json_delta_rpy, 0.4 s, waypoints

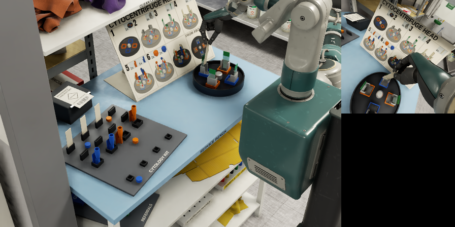R 615 -406 159, 0 25 -97, 97 25 6, 0, tips 15 41 124, 24 53 125, 6 54 125, -10 42 57, -22 41 52. Base. Camera -343 834 1113, 52 -56 -64, -74 -68 0

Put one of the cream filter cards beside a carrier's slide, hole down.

{"arm": {"position": {"x": 3.1, "y": 0.6, "z": -1.4}, "rotation": {"roll": -3.2, "pitch": -0.9, "yaw": -1.5}, "thumb": {"thumb_x": 1.9, "thumb_y": 6.1, "thumb_z": -2.0}, "index": {"index_x": -1.1, "index_y": -4.2, "index_z": -1.5}, "middle": {"middle_x": -0.1, "middle_y": -3.8, "middle_z": -1.9}, "ring": {"ring_x": -0.1, "ring_y": 0.2, "ring_z": -0.1}, "little": {"little_x": 0.3, "little_y": 0.0, "little_z": -0.1}}, "base": {"forward": 0.0, "left": -0.1, "turn_left": 0.0}}
